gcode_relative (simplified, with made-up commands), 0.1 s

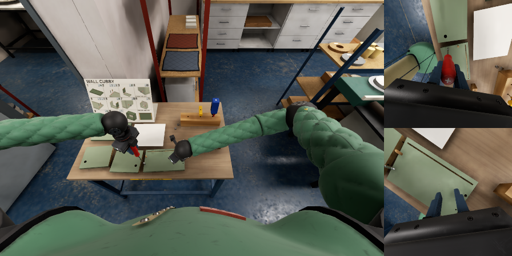R 495 98 61, 26 29 -92, 74 -67 0, 30. L 459 283 219, 0 -1 -100, 92 -38 0, 27. Base. Head 0 54. Camera 135 5 858, 58 0 -82, 0 -100 0

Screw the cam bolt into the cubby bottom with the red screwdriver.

T2 G91 G1 X0.0 Y0.0 Z0.0 A0.0 B0.0 C0.0 S0.0
